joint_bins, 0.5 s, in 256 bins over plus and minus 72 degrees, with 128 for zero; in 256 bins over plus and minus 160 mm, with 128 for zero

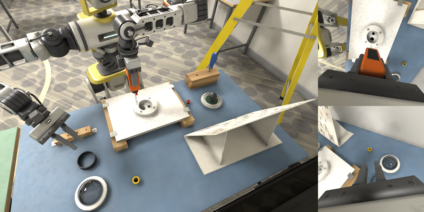R joints 64 91 -66 123 -88 38 -4, 451 -292 198, 63 43 -64, 57 -82 1, 21. L joints 113 14 -89 106 113 -91 -7, 327 -14 257, 0 0 -100, 99 -17 0, 42. Torso joints 408. Base. Camera 814 -197 705, -54 34 -77, 53 85 1

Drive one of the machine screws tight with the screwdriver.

128 128 128 128 128 128 128 48 128 131 129 138 129 129 135 74 128 128 128 128
